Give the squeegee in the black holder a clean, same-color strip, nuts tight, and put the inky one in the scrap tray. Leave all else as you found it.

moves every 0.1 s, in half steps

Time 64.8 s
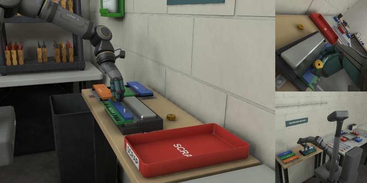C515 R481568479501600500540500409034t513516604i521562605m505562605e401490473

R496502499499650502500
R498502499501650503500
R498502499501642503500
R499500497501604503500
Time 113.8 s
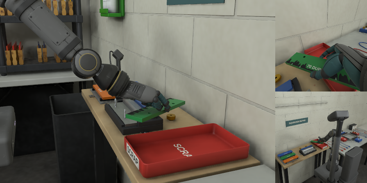C515 R513559424547569555575501434031t512508604i513565605m505538553e410478419

R557506424499554502500
R554518429498552499500
R551526437496550499500
R540528454495534496500
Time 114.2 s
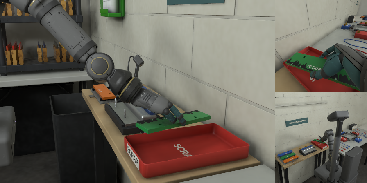C515 R522563412560570539552503415031t512508604i513565605m505538553e420483434

R528528474e544548572
R513522488e527532541
R506514496498502499500e514518523
Re504506510
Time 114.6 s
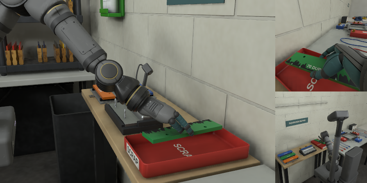C515 R526566408564569533546501411031t512508604i513565605m505538553e425489443

hold
hold
R500502500
R499512502
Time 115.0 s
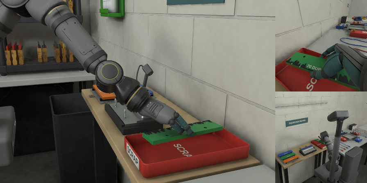C515 R526567408564570533545500411031t512508604i513565605m505538553e426489443

R499528502501500498500
R499544504e525534529
R499554504501500496500e530546538
R500550504e526544536
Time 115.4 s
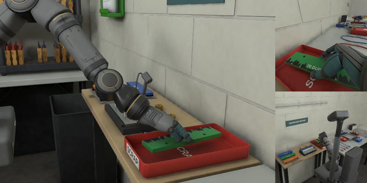C515 R525573409564569533546500411031t512508604i513565605m505538553e429494447

R499540502e521538528
R500530500e515530521
R500522500e510524517
R500514500
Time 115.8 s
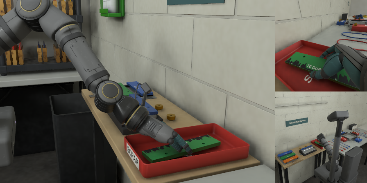C515 R525579409565568534546500411031t512508604i513565605m505538553e432499451

hold
hold
hold
Rt501514499i501488498
